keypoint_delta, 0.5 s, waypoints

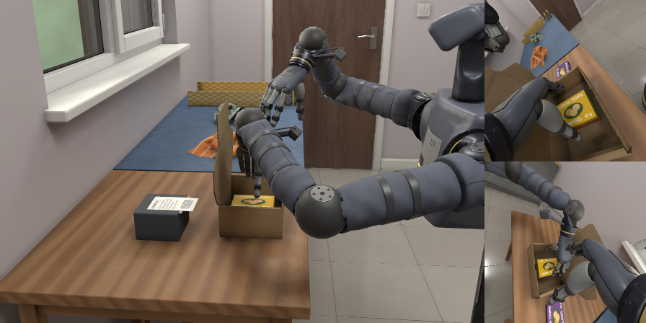R 110 326 1217, -6 100 -4, -70 -7 -72, 96, tips 15 -13 123, 21 106 124, 4 106 125, -12 107 122, -28 104 102. L 33 482 1160, -1 100 3, -6 3 -100, 96, tips 15 10 124, 22 -105 125, 4 -106 126, -13 -107 122, -27 -100 105. Base. Camera 1368, 0 34 94, 100 1 0

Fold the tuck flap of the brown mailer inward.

R405431493511506448450489559t500500500i500499500m500500500r500500500l500500501 L522411389512519563414459537t500502500i500499500m500499500r500499500l499495497 B500500500
